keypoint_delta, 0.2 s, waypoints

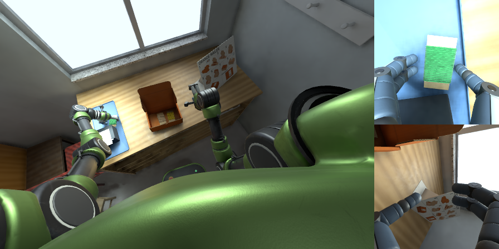R 31 595 473, -31 45 84, -16 -89 42, 48, tips 0 -33 129, 12 32 131, -12 32 131. L -564 842 408, -9 98 20, 98 5 20, 66, tips 0 42 146, 12 -41 147, -12 -41 147. Base. Camera 1645, 0 91 41, 100 0 0

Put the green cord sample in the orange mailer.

R500500500499496502501504498t500500500i500500500m500500500 L501502500489500498508500501t500495500i500505500m500505500 B500500500
